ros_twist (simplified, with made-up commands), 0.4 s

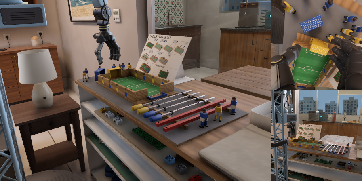R 571 251 150, 2 2 -100, 94 35 3, 95, tips 0 -60 176, 30 58 178, 0 59 178, -30 58 178. Base. Camera 53 -1098 420, 44 84 -32, 88 -48 -6

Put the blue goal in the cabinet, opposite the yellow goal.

twist: {linear: {x: -0.094, y: 0.109, z: -0.066}, angular: {x: -0.06, y: 0.04, z: 0.86}}
gripper: {position: 0.095}
thumb: {thumb_x: 0.000, thumb_y: 0.000, thumb_z: 0.000}
index: {index_x: 0.000, index_y: 0.000, index_z: 0.000}
middle: {middle_x: 0.000, middle_y: 0.000, middle_z: 0.000}
ring: {ring_x: 0.000, ring_y: 0.000, ring_z: 0.000}
cmd_vel: {linear: {x: 0.000, y: 0.000}, angular: {z: 0.000}}
